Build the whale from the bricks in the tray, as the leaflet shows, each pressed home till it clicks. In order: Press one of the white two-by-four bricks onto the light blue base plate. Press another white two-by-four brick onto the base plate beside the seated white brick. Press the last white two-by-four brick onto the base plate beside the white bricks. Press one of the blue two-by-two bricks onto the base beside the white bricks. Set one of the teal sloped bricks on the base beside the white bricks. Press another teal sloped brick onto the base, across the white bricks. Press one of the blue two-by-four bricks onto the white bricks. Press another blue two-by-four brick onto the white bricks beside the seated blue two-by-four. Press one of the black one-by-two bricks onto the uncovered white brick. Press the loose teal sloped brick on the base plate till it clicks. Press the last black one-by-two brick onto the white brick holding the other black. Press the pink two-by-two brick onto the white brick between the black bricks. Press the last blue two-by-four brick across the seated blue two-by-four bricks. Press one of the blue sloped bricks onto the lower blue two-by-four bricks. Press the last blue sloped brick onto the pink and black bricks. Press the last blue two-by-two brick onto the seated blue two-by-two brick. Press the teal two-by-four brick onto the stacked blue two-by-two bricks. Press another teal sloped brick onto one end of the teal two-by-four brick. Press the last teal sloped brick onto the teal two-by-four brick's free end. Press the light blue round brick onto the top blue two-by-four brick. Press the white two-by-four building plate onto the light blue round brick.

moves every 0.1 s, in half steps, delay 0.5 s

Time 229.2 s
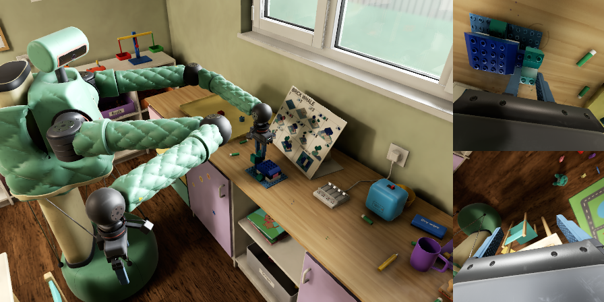C535 R426691388500600500524500403110e484651496 L534729562500600500444500583031e451666658

L497502501
hold
L497500501
hold
hold
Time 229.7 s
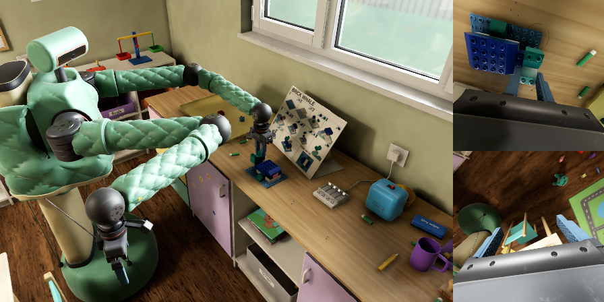C535 R426691388500600500524500403110e484652496 L534730562500600500444500583031e451666658

L497500501500500500513
hold
hold
L497498501
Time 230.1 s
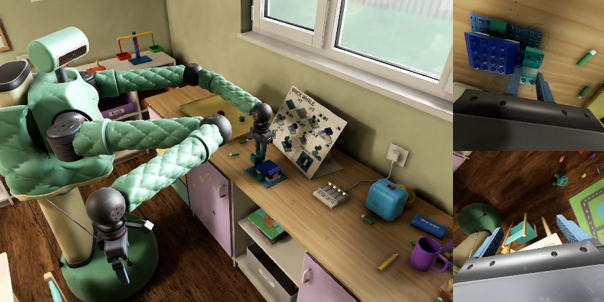C535 R426691388500600500524500403110e484651496 L534729562500600500444500583031e451666658

L497486501
L497466501e505486485
L496454516501498498500
L490456542500494500500
L487464572500492500500
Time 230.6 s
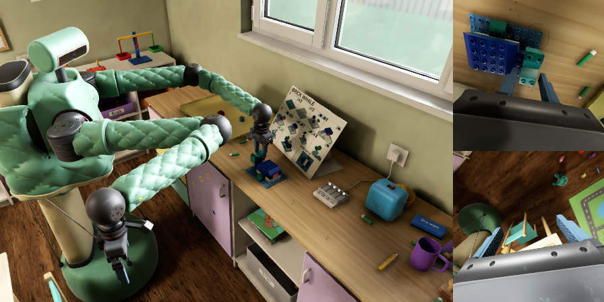C535 R426691388500600500524500403110e484651496 L534730562499600500444500583044e451666658

L486476591500492500500e478496563
L483486601500490500500e475500568
L483492603500490500500e473508569
L482494605500490500500e467504571
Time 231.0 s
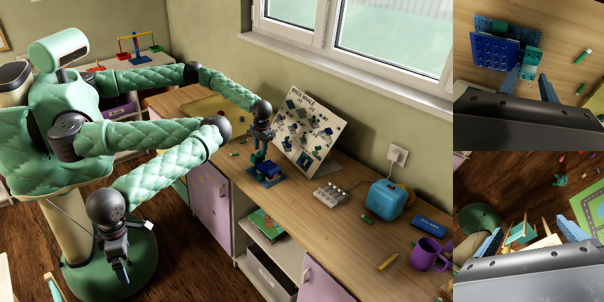C535 R426691388500600500524500403110e484652496 L534724565500600500443500582044e450661662

L482500605499490502500e468506565
L484498604499490502500
L483496601500490500500
L482504605500490500500
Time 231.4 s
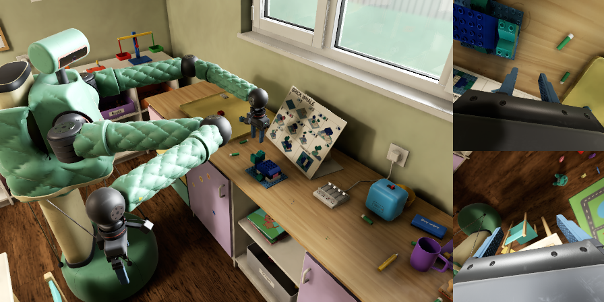C535 R426691388500600500524500403110e484651496 L531719584500600500437500578044e443659679

L483504603500490500500e461508557
L484506606500490500500e464506551
L483506603500490500500e463510548
L482510600500490500500e462512546
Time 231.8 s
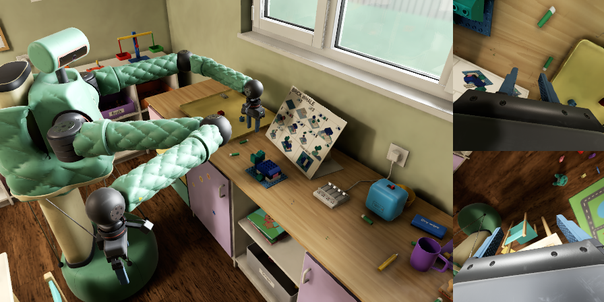C535 R426691388500600500524500403110e484652496 L527719607500600500431500573044e433660696

L483510603502490501500
L485512602500492500500
L483518601500492500500
L482524600500490500500e462514537
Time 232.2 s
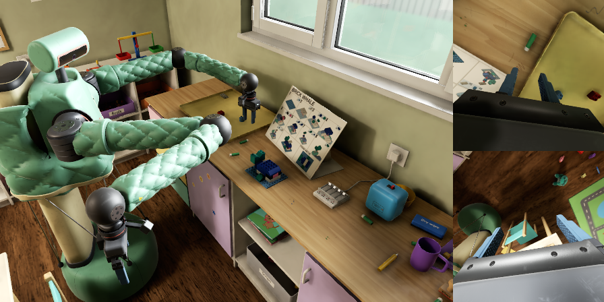C535 R426691388500600500524500403110e484651496 L524721630500600500426500567044e423660710

L484530590500490500500
L487534576500492500500
L490536547500494500500
L496524522
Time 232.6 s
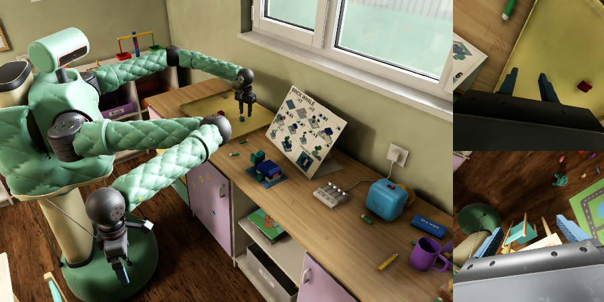C535 R426691388500600500524500403110e484652496 L520724652500600500422500562044e411663722

L498510508
hold
hold
L497496501500498500500
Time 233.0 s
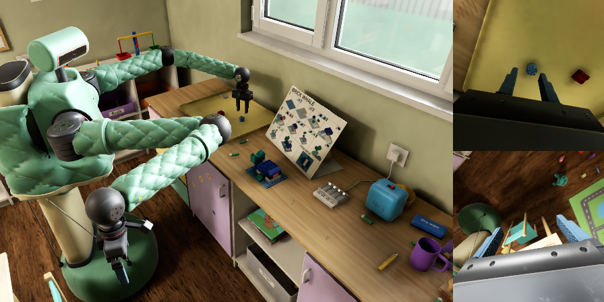C535 R425691388500600500524500403110e484652495 L517731669500600499418500557044e404666728

hold
L498500499
L498506499
L498514499
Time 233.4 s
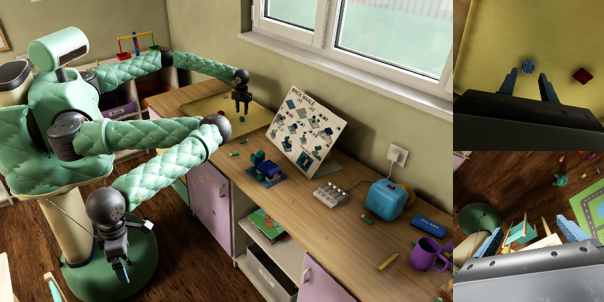C535 R426691388500600500524500403110e484652496 L517734671500600500417500556044e404667728

L498522499
L498526499
L498526499500498500500
L497524501e515512487
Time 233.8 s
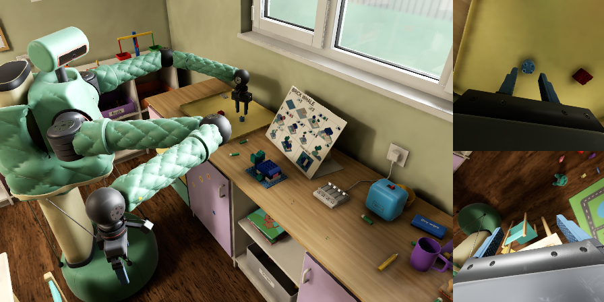C535 R426691388500600500524500403110e484652496 L517735671500600500417500555044e404667728

L497520501
L498512499
hold
hold
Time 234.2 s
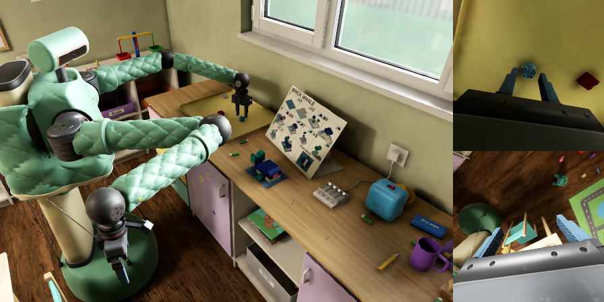C535 R426691388500600500524500403110e484652496 L517741671500600500416500555044e404670728

hold
L497498501
L497498501500500500460
L497498501500500500460
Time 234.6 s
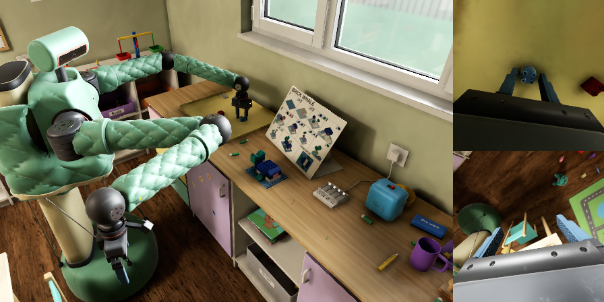C535 R426691388500600500524500403110e484652496 L517744671500600500416500555044e404671727

L497496501500500500460
L498496499500500500465
L500492500
L499470502
L499444497501502498500
L503430477501504498500
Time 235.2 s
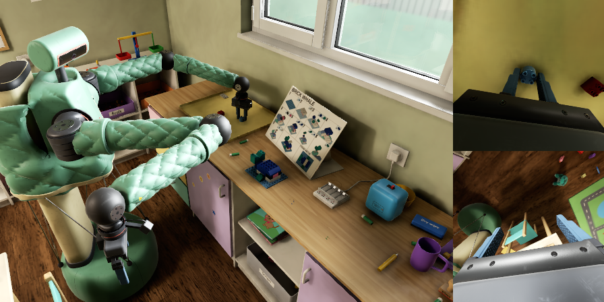C535 R426691388500600500524500403110e484652496 L517744671500600500416500555031e404671727

L505430453500506500500e533474474
L512438426499508502500e546474460
L517452408500508500500
L518462395500508500500
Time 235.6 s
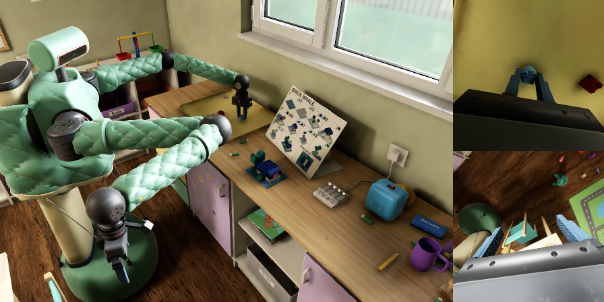C535 R426691388500600500524500403110e484651496 L517738670500600500416500555030e404668728

L517470397500508500500e562498437
L517472397500510500500e562492433
L516476394498510499500e561496430
L517480393498508499500e562500424
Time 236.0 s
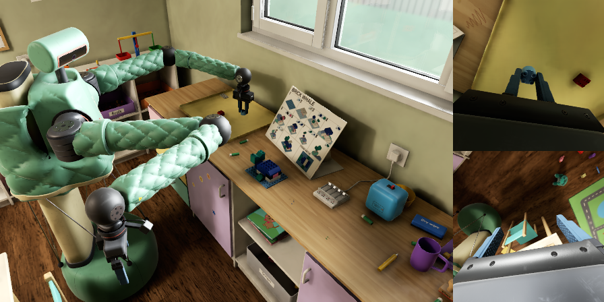C535 R426691388500600500524500403110e484652495 L520726655500600500420500560030e412662721

L518482391500508500500e560498420
L518484391500510500500
L519484393499510497500
L518490391498510499500e552508412
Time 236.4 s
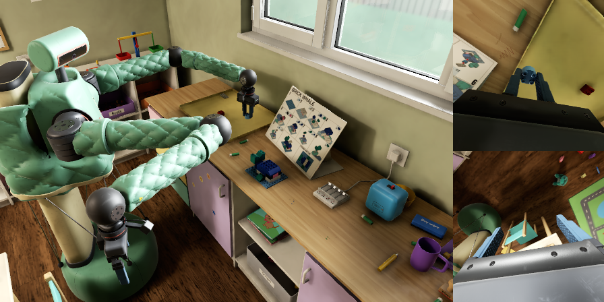C535 R426691388500600500524500403110e484652496 L525720633500600500424500565030e423660709

L516490390500508500500e551500405
L517492393501508498500e548502403
L518494391501510498500e545512400
L518492391498510499500e542508396
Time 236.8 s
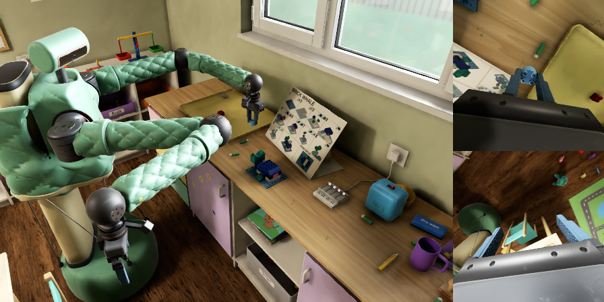C535 R426691388500600500524500403110e484652496 L530717609500600500428500570030e435659694

L518496391498508499500
L517500393501508498500
L516500394501510498500e532512386
L516508394498510499500e526512384
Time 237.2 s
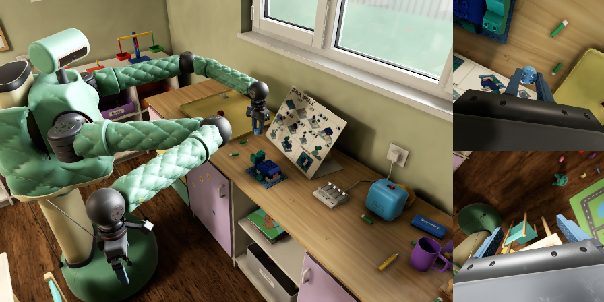C535 R426691388500600500524500403110e484652496 L534716585500600500433499575030e445658675

L516512401498508499500
L510520429501506498500
L506516456
L501512485498502499500
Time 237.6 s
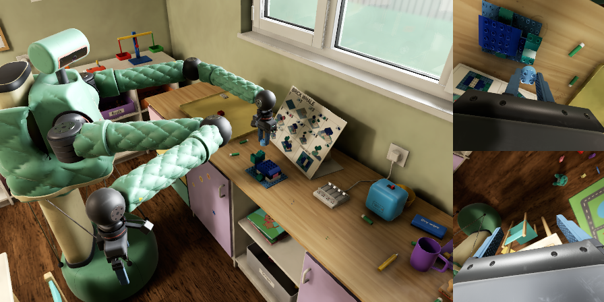C535 R426691388500600500524500403110e484651496 L539717561500600501439499579030e452659653

L499502497
L497496501
hold
hold
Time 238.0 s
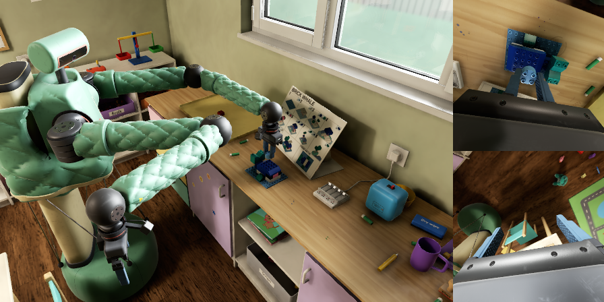C535 R426691388500600500524500403110e484652496 L542721544500600501442499582030e455661637

hold
L497504501
L497510501
L497514501e501512480
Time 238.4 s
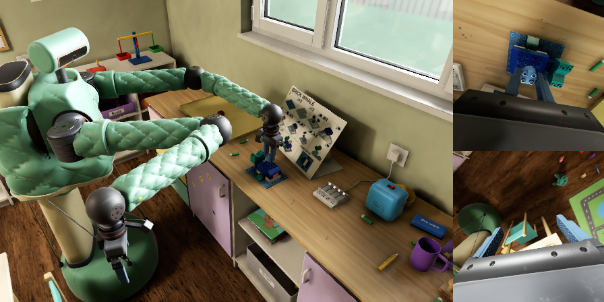C535 R426691388500600500524500403110e484652496 L542721544500600500443500582030e455661636

L497516501
L496516503
L496514503
L499506502
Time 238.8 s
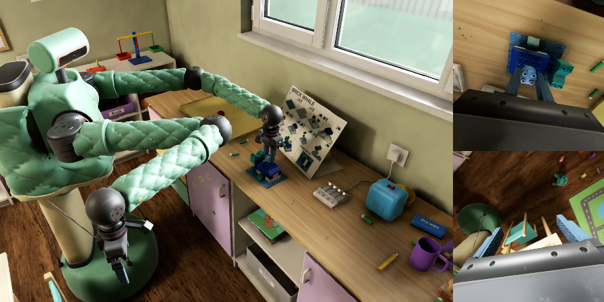C535 R426691388500600500524500403110e484652496 L542723544500600500443500582030e455662636

L497506501
L497506501
L497506501
L497508501
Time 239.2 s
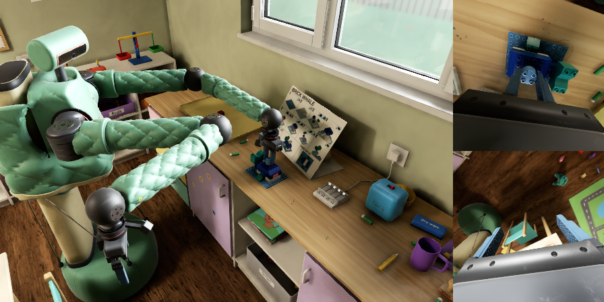C535 R426691388500600500524500403110e484651496 L542727544500600500443500582030e455664636

L497512501
L497516501
L497514501
L497506501
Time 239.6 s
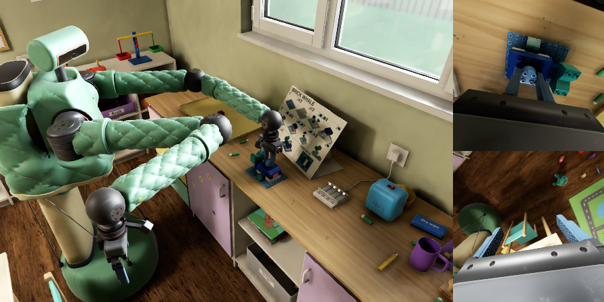C535 R426691388500600500524500403110e484651496 L542729544500600500443500582030e455665636

L497500501
hold
hold
hold
L497500501500500500513
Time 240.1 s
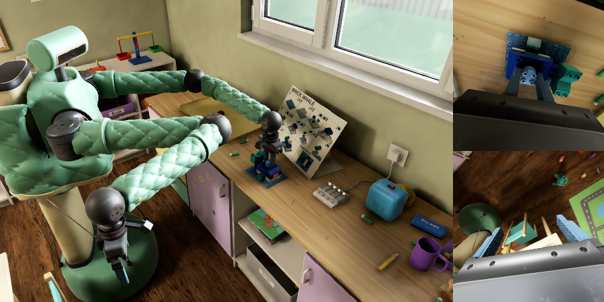C535 R425691388500600500524500403110e484651496 L542729544500600500443500582030e455665636

hold
hold
hold
L496484503
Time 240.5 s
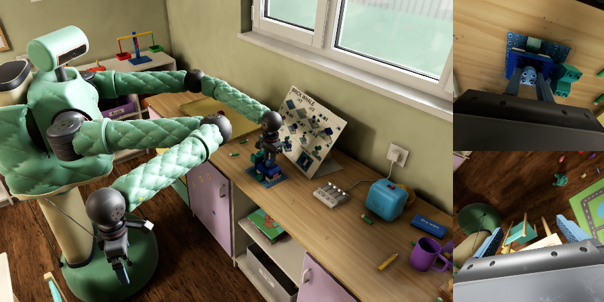C535 R426691388500600500524500403110e484651496 L543729544500600500443500582030e455665636

L496466503
L494454517500496500500
Re502510510 L487454545500488500500e497482530
L481462575500482500500e492486561
